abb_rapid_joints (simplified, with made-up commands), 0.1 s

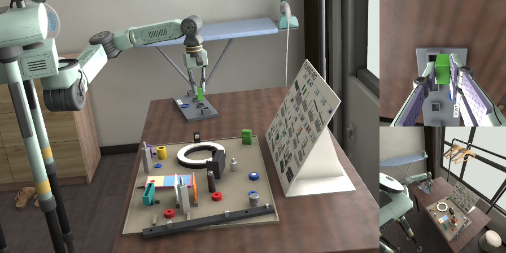R joints -67 101 81 97 77 97 59, 716 151 907, 0 -1 -100, -100 1 0, 19. Torso joints 604. Base. Camera 315 -1636 1497, 18 91 -38, 97 -23 -11
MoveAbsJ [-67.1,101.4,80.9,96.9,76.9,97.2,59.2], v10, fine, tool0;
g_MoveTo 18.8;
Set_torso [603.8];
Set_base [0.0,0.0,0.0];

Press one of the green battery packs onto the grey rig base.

MoveAbsJ [-69.3,100.4,82.1,91.7,79.0,97.2,66.8], v300, fine, tool0;
g_MoveTo 9.4;
Set_base [-0.1,0.2,0.0];
